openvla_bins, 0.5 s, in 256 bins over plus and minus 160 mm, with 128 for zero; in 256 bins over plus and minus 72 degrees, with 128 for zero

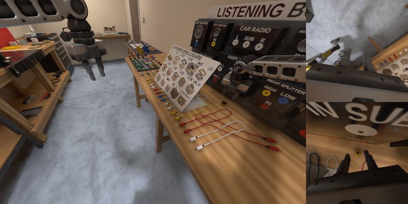R 436 -41 585, 27 54 80, 69 47 -55, 43. L -230 -111 423, 0 77 64, 56 -53 64, 34. Base. Head 0 40. Camera 1303, 0 -77 -64

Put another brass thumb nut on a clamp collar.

128 140 138 128 127 127 99 128 128 128 128 128 128 79 128 128 128 128 128
